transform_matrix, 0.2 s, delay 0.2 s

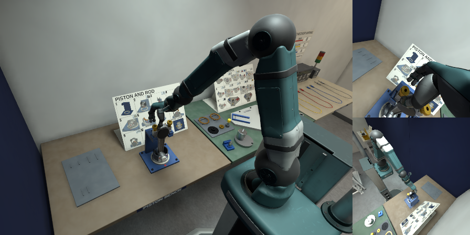R 184 -482 266, 13 0 -99, 4 -100 0, 40, tips 15 19 124, 24 74 125, 6 74 125. Base. Camera 532 138 856, -47 -64 -61, -84 53 10
matrix: 0.991 0.036 0.131 0.184 0.036 -0.999 0.002 -0.482 0.131 0.003 -0.991 0.266; gripper: 0.040; thumb: 0.015 0.019 0.124; index: 0.024 0.074 0.125; middle: 0.006 0.074 0.125
base: 0.000 0.000 0.000

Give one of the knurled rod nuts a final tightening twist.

matrix: 0.977 0.212 -0.025 0.155 0.211 -0.977 -0.040 -0.482 -0.033 0.034 -0.999 0.295; thumb: 0.015 0.019 0.125; middle: 0.007 0.074 0.125
